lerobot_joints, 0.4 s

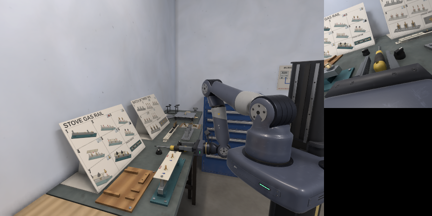R joints 94 86 111 128 98 -14, 208 -385 34, 73 -68 -5, -68 -73 0, 47. Torso joints 546. Base. Camera 631 390 438, -36 -91 -20, -93 37 -2
{"j1.pos": 93.8, "j2.pos": 85.9, "j3.pos": 111.2, "j4.pos": 128.4, "j5.pos": 98.1, "j6.pos": -13.5, "grip.pos": 43, "t1.pos": 546.0, "forward.pos": 0.0, "left.pos": 0.0, "turn_left.pos": 0.0}

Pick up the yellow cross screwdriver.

{"j1.pos": 93.8, "j2.pos": 88.7, "j3.pos": 108.8, "j4.pos": 128.3, "j5.pos": 98.4, "j6.pos": -13.9, "grip.pos": 43, "t1.pos": 546.0, "forward.pos": 0.0, "left.pos": -0.2, "turn_left.pos": 0.0}
